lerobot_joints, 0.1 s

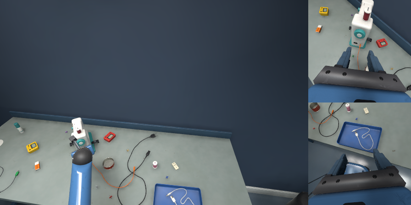R joints -2 -48 143 14 -57 158, 289 -163 168, 60 22 -77, 35 -94 0, 80. L joints 14 8 101 -17 -63 -158, 611 405 192, 63 43 -65, 56 -83 0, 50. Torso joints 776. Base. Camera 117 3 896, 80 2 -60, 3 -100 0
{"right_j1.pos": -2.3, "right_j2.pos": -48.1, "right_j3.pos": 142.7, "right_j4.pos": 13.6, "right_j5.pos": -56.6, "right_j6.pos": 158.4, "right_grip.pos": 85, "left_j1.pos": 13.6, "left_j2.pos": 8.3, "left_j3.pos": 101.1, "left_j4.pos": -17.4, "left_j5.pos": -62.5, "left_j6.pos": -158.0, "left_grip.pos": 53, "t1.pos": 775.6, "forward.pos": 0.0, "left.pos": 0.0, "turn_left.pos": 0.0}

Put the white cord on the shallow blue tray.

{"done": true}
